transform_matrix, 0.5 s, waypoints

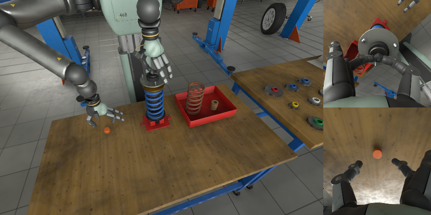R 430 -280 76, 0 0 -100, -1 100 0, 71, tips 0 -46 145, 23 103 129, 0 43 147, -23 102 129. L 448 1 335, 0 1 -100, -83 -55 0, 13, tips 0 19 129, 23 -89 140, 0 -12 131, -23 -77 145. Base. Camera 990 -126 686, -67 20 -72, 30 95 -2
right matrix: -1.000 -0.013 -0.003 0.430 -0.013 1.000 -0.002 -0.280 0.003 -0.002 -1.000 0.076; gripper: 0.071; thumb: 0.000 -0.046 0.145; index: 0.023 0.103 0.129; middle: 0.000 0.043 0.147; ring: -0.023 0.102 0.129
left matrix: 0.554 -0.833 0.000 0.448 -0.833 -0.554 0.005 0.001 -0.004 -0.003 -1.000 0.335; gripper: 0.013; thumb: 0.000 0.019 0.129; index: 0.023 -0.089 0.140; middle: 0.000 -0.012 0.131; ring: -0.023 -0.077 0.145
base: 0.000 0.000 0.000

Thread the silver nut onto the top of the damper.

right matrix: -1.000 -0.006 0.002 0.430 -0.006 1.000 -0.006 -0.281 -0.002 -0.006 -1.000 0.076; thumb: 0.000 -0.045 0.145; index: 0.023 0.102 0.129; middle: 0.000 0.044 0.147
left matrix: -0.027 -1.000 -0.006 0.448 -1.000 0.027 0.009 0.000 -0.009 0.006 -1.000 0.335; gripper: 0.000; thumb: 0.000 0.006 0.123; middle: 0.000 0.009 0.117
